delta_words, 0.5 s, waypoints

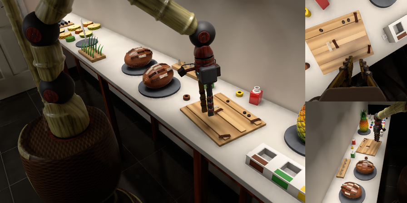R 148 559 757, 8 99 -9, 13 -10 -99, 22. Base. Camera 1510, -6 55 83, 99 11 0

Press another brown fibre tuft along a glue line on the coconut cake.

R right 45 down 41 near 61 tipaway 2 cw 5 tipleft 4 B500500500
